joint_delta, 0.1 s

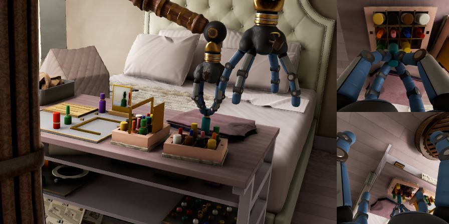R joints 103 71 -107 127 65 -89 -62, 414 -502 326, 0 0 -100, 0 100 0, 195, tips 0 -110 179, 109 0 179, 0 109 179, -109 0 179. L joints -6 66 -99 58 74 -70 48, 657 -191 170, 0 0 -100, -93 36 1, 17, tips 0 18 178, 17 -1 179, -1 -18 179, -19 1 178. Torso joints 616. Base. Camera -594 -1002 553, 76 60 -26, 64 -77 6

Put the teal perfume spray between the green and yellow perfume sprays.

R500500500500500500500500t500500500m500500500 L494486500483490514494485t500485491i479501487m502521487r520498488 B500500500
